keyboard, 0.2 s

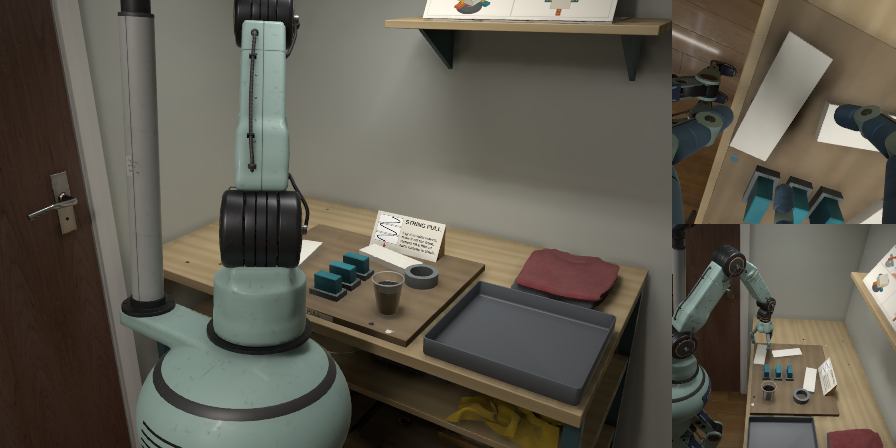R -168 572 1306, 0 100 0, 66 0 75, 93, tips 0 -55 147, 47 27 147, -47 27 146. Base. Camera 1489, -1 37 93, 100 2 0

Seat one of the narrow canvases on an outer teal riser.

> d1 f30 w1
